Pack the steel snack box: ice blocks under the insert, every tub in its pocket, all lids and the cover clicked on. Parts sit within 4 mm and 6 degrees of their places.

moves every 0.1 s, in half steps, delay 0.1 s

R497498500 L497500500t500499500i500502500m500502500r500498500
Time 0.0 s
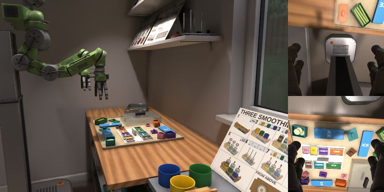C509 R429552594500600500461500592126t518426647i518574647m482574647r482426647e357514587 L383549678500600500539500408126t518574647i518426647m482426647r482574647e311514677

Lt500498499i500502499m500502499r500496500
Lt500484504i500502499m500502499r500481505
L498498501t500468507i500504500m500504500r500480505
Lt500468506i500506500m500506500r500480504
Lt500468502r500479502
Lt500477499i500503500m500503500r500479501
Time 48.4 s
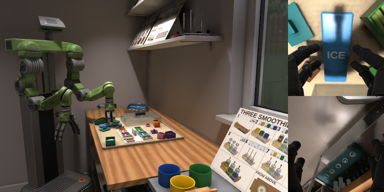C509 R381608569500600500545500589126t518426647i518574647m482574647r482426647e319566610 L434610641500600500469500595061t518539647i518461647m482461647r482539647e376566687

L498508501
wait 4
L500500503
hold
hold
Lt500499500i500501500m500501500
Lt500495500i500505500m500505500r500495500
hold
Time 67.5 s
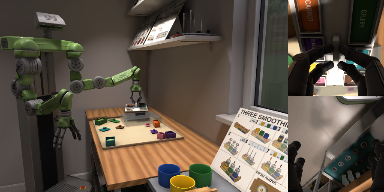C509 R390608542500600500546500589126t518426647i518574647m482574647r482426647e328567582 L480584705499600499600501504000t519506643i518494644m482495643r482506644e409539685

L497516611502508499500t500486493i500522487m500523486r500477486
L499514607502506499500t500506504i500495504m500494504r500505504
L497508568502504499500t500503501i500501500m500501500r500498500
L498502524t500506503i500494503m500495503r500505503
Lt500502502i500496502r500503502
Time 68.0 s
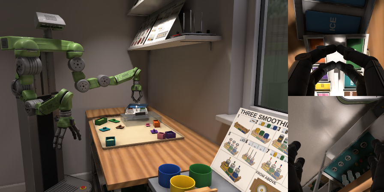C509 R391608542500600500546500589126t518426647i518574647m482574647r482426647e328567582 L480587733499600499600501498000t519509645i518494644m482493645r482507645e413538698

Lr500503501
L498492497500500500500t500505501i500493501m500493501r500506501
L497480490t500509500i500491500m500490500r500509500
L498468474499498498500
L497468447496496498500r500506500
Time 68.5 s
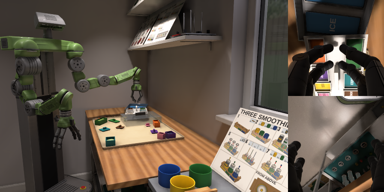C509 R391608542500600500546500589126t518426647i518574647m482574647r482426647e328567582 L480585732499600499600501498013t519515647i518486647m482486647r482514647e413537697

L497472424496494498500
L498478416496494498500i500499500
L499484420496494498500
L498490436
L497492454496498501500
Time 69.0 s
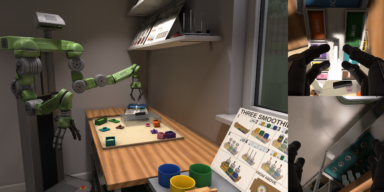C509 R390608542500600500546500589126t518426647i518574647m482574647r482426647e328567582 L480579713502600497600498502023t519520647i518481647m482481646r482520647e410536689

L497496477
hold
hold
hold
hold
hold
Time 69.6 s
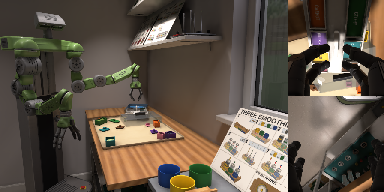C509 R391608542500600500546500589126t518426647i518574647m482574647r482426647e328567582 L480578707501600495600499503023t519520647i518481647m482481646r482520647e409536687

L496496498
hold
L498498497
hold
hold
L499516498
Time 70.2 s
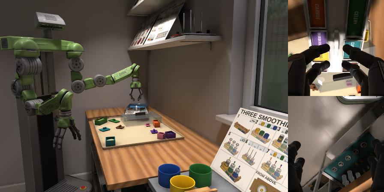C509 R391608542500600500546500589126t518426647i518574647m482574647r482426647e328567582 L480578707501600495600499503023t519520647i518481647m482481646r482520647e409536687

L499536496
L499552496
L499556496499498498500
L499548498
L497532500
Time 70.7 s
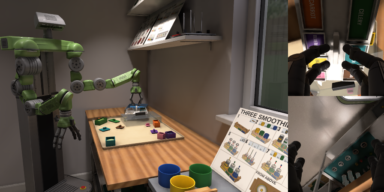C509 R391608542500600500546500589126t518426647i518574647m482574647r482426647e328567582 L481590706502600494600499504023t519520647i518481647m482481646r482520647e408543687

L496520501
L497514500
hold
hold
hold
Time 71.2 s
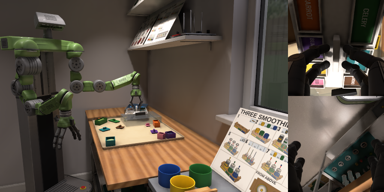C509 R391608542500600500546500589126t518426647i518574647m482574647r482426647e328567582 L481594706502600494600498504023t519520647i518481647m482481646r482520647e407547686

L497498500
Lt500497500i500503500m500502500r500496500
Lt500494500i500505500m500505500r500494500
hold
Lt500495500i500505500m500505500r500494500
Lt500496500i500505500m500505500r500495500
Lt500498500i500502500m500502500r500499500
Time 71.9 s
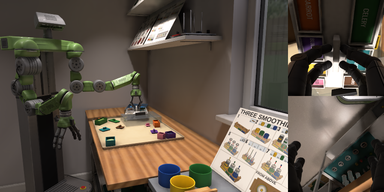C509 R391608542500600500546500589126t518426647i518574647m482574647r482426647e328567582 L480594706502600494600498504012t519514647i518486647m482485646r482514647e407547686

Lt500492496i500511495m500511495r500488494
Lt500484492i500522489m500522489r500477488
Lt500481490i500526486m500525486r500473485
Lt500481490i500528484m500527485r500472484
L497490500t500480489i500529483m500528484r500472483
L498472501r500471483
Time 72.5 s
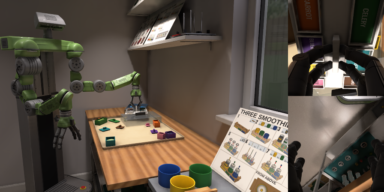C509 R391608542500600500546500589126t518426647i518574647m482574647r482426647e328567582 L480594706502600494600498504006t519511646i518489646m482488645r482510646e407547686

L497456510502502499500
L496460541503504500500
L496474576503506500500
L498490595501506502500
L497502598503506500500
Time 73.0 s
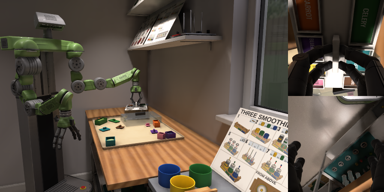C509 R390608542500600500546500589126t518426647i518574647m482574647r482426647e328567582 L480587715502600496600498501006t519510646i518489646m482488645r482510646e409542690

L497506598503506500500
L496506596504506499500
L496506596504508499500
L493508596504508499500
L495508598504506499500
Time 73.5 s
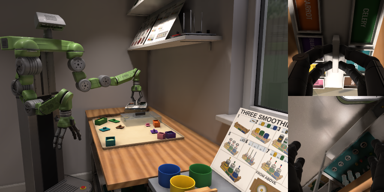C509 R391608542500600500546500589126t518426647i518574647m482574647r482426647e328567582 L480589741500600497600500495006t519510646i518489646m482488645r482510646e415538703

L496508594504506499500
L497506578504506499500
L497504558504504499500
L498500530e506502518
L497498510e501508504
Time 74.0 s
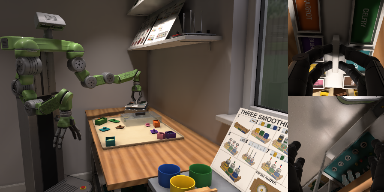C509 R391608542500600500546500589126t518426647i518574647m482574647r482426647e328567582 L479592764499600499599501490006t519510646i518489646m482488645r482510646e420533715

Le500506500
hold
L499496498502500499500
L501498502502500496500r500472484
L502500503504500495500
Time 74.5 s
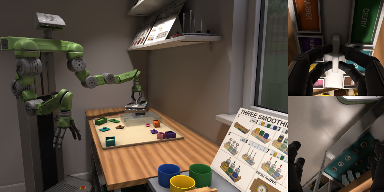C509 R391608542500600500546500589126t518426647i518574647m482574647r482426647e328568582 L479592765500600500599500490006t519510646i518489646m482488645r482510646e420534716

L501506502504500495500
L500510500502500496500
L500514500
L497516500
L491510495
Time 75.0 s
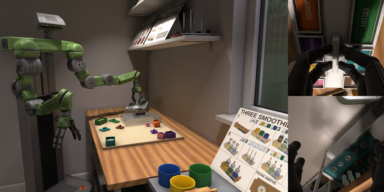C509 R391608542500600500546500589126t518426647i518574647m482574647r482426647e328568582 L481595766503600502599497490006t519510646i518489646m482488645r482510646e419537715

L488502491
L491502495500500503500
L496508498496500505500
L500514500496500505500
L501516502
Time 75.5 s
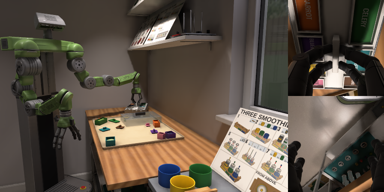C509 R390608542500600500546500589126t518426647i518574647m482574647r482426647e328568582 L479598765501600501599499490006t519510646i518489646m482488645r482510646e419539715

L500516500
L497512500
hold
L496500498
hold
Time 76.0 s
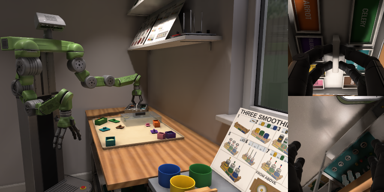C509 R391608542500600500546500589126t518426647i518574647m482574647r482426647e328568582 L480602765500600500599500490006t519510646i518489645m482489645r482510646e420539716

hold
L499502498t500490495i500516493m500515493r500485493
Lt500499500i500501500m500501500r500499500
L497502500t500501500i500499500m500499500r500501500
L497504500t500501500i500499500m500499500r500501500
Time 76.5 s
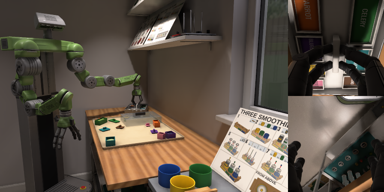C509 R390608542500600500546500589126t518426647i518574647m482574647r482426647e329568582 L480602765500600501599500490008t519512646i518488646m482488645r482512646e420539716

Lt500502500i500498500m500498500r500501500
L498496497t500502500i500498500m500498500r500502500
L497476482500494500500t500510500i500491500m500490500r500510500
L493458462500488500500t500514500i500485500m500485501r500516500
L492458431500480500500t500518500i500481500m500481501r500519500
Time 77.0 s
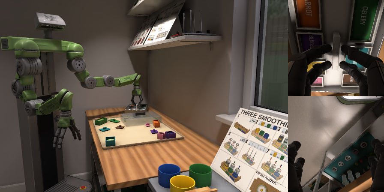C509 R391608542500600500546500589126t518426647i518574647m482574647r482426647e329568582 L480600763500600500600500493021t519519646i518482646m482481646r482518646e419540715

L491470403500472500500t500518500i500481500m500481500r500519500
L493482389498468501500t500517500i500483500m500483500r500517500
L492490388498468501500r500512500
L492492388498468501500
L490492386498466501500
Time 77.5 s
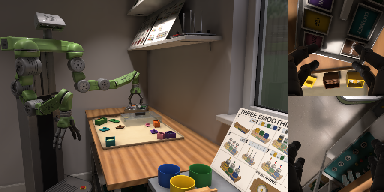C509 R391608542500600500546500589126t518426647i518574647m482574647r482426647e329568582 L478594734501600501598499521070t519544646i518457646m482457646r482543646e411547697

L490492386498466501500
L490492386498466501500
L490492386498466501500
L490492386498466501500
L490492386498468501500e481498459
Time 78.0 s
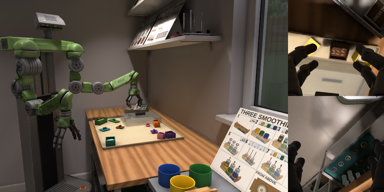C509 R390608542500600500546500589126t518426647i518574647m482574647r482426647e328568582 L476592707501600502588499548071t519544646i518457646m482456646r482544646e405551686

L492492385496468501500e483496462
L492492388497466500500e486496463
L492494388498466501500e490500465
L490492386498468501500e496502465
L492494388498468501500e497502467
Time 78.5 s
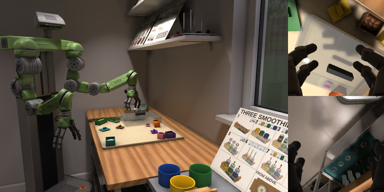C509 R390608542500600500546500589126t518426647i518574647m482574647r482426647e328567582 L474590676500600501569499572071t519544646i518457646m482456646r482544646e401551675

L492496388497466500500e500500467
L490498389497466500500e506498465
L490500389498468501500e508492464
L492500388498468501500e511490461
L492500388499468498500e512492460
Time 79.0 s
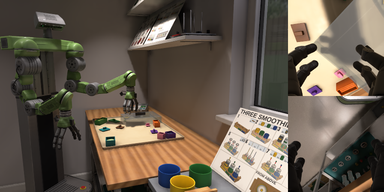C509 R390608542500600500546500589126t518426647i518574647m482574647r482426647e328567582 L472590646499600501544499590071t519544646i518457646m482456646r482544646e401550666

L490500389499468498500e515498458
L491500391497468500500e517498457
Re502500499 L491500391497468500500e522504450
L493498389499466498500
L493500389499466498500
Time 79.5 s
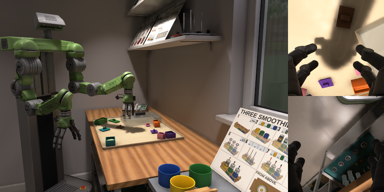C509 R390608542500600500546500589126t518426647i518574647m482574647r482426647e328567582 L470591616499600502515499599071t519544646i518457646m482456646r482544646e405549654

L492500388496468498500
L491500393496468498500
L492498408497472500500
L493498429497480500500
L496498462499490498500
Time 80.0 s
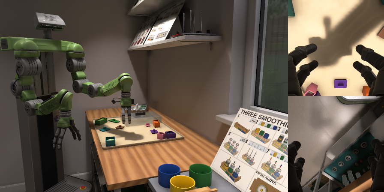C509 R390608542500600500546500589126t518426647i518574647m482574647r482426647e328567582 L468591589499600501487498599071t519544646i518457646m482456646r482544646e412549637

L500498490499496498500
hold
hold
hold
hold
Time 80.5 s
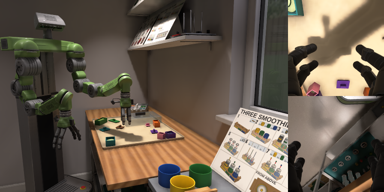C509 R390608542500600500546500589126t518426647i518574647m482574647r482426647e328567582 L468591586499600501484499599071t519544646i518457646m482456646r482544646e413548634

L500500503
hold
hold
L500498503
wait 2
B500497500
B499487500
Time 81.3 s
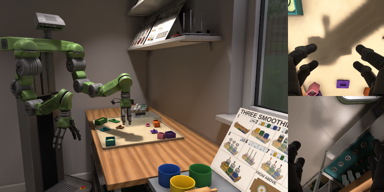C509 R390608542500600500546500589126t518426647i518574647m482574647r482426647e328567582 L469591586500600501484499599071t519544646i518457646m482456646r482544646e413549634

B498473500
B498460500
B498451500
B497446500
B497446500
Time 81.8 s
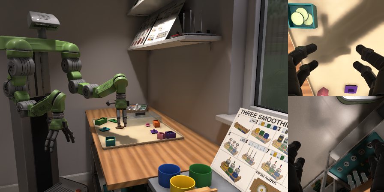C509 R383608529500600500546500589126t518426647i518574647m482574647r482426647e320567569 L461591573499600501484499599071t519544646i518457646m482456646r482544646e405549621

B497451500
B498460500
B498472500
B499486500
hold
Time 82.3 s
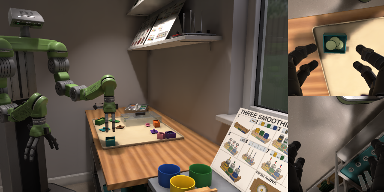C509 R370609507500600500546500589126t518426647i518574647m482574647r482426647e308567547 L448591551500600501484499599071t519544646i518457646m482456646r482544646e392549600

hold
hold
hold
hold
L497516500
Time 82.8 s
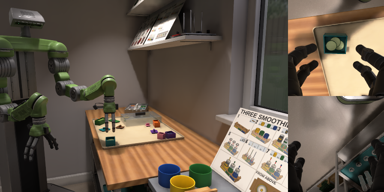C509 R370608507500600500546500589126t518426647i518574647m482574647r482426647e308567548 L448591552499600501484499599071t519544646i518457646m482456646r482544646e392549600

L501538504
L502554506
L501556504
R500498503 L500548503
L498532501
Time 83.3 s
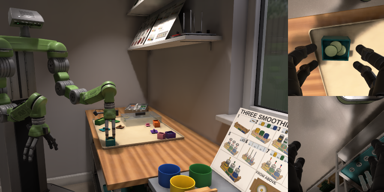C509 R370608507500600500546500589126t518426647i518574647m482574647r482426647e308567548 L449601552499600501484499599071t519544646i518457646m482456646r482544646e392554600

L498520501
L498514501
hold
hold
hold
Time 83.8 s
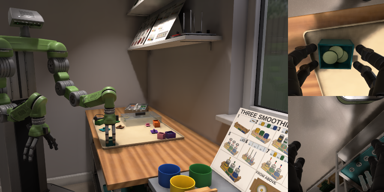C509 R370608507500600500546500589126t518426647i518574647m482574647r482426647e308567548 L449607552499600501484499599071t519544646i518457646m482456646r482544646e391557601

Lt500497500i500503500m500503500r500497500
Lt500495500i500505500m500505500r500495500
Lt500495500i500505500m500505500r500495500
Lt500495500i500505500m500505500r500495500
Lt500499500i500502500m500502500r500498500
Lt500495499i500508499m500508499r500492499
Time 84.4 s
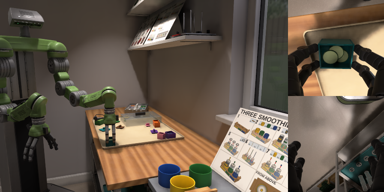C509 R370608507500600500546500589126t518426647i518574647m482574647r482426647e308567548 L449607552500600501484499599060t519538646i518462646m482462646r482538646e391557601

Lt500490499i500515498m500514498r500486498
Lt500488498i500518497m500518497r500482497
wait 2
L500492503
L500470510
L503448523
L509442554500502500500
L515448585500506500500
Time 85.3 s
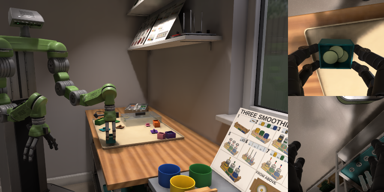C509 R370608507500600500546500589126t518426647i518574647m482574647r482426647e308567548 L449600555500600501484499599059t519538646i518463646m482463646r482537646e391555604

L519464604501506502500
L521478610501506502500
L523486611501506502500
L523488611501506502500
L521488613503506500500
